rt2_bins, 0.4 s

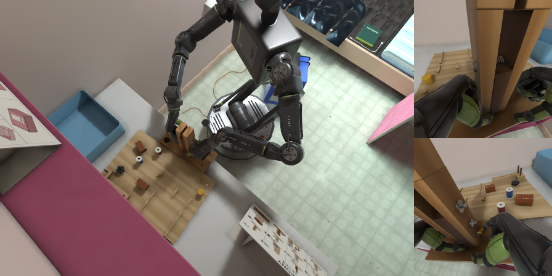R 499 175 55, -33 69 -65, 94 32 -13, 36, tips 15 11 125, 15 82 125, 6 44 74, -10 41 66, -21 39 59. L 485 239 41, 29 -50 -82, -86 -51 0, 29, tips 15 -17 124, 15 -77 125, 7 -45 63, -10 -42 56, -22 -42 51. Base. Camera 590 649 1261, -15 -33 -93, -91 41 1

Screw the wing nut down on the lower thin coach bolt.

0 127 133 132 124 164 92 158 128 128 128 128 128 128 128 128 128 128 128 128 128 128 128 128 127 127 128 128 128 219 128 128 128 128 128 128 128 128 128 128 128 128 128 128 128 128 128 128
